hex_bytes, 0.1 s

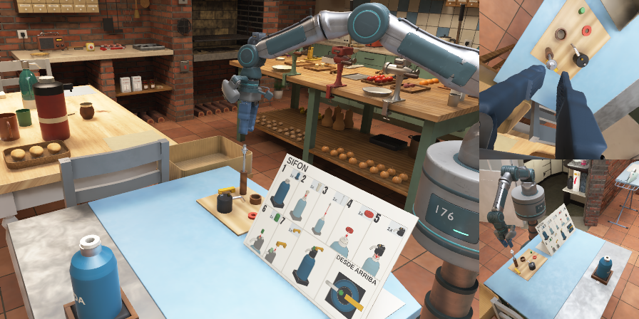R 28 436 1260, -8 99 -14, -50 -16 -85, 23. Base. Camera 1496, 1 40 92, 100 -3 0

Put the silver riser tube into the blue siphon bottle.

80E7FC8498007F8812BDF800800800
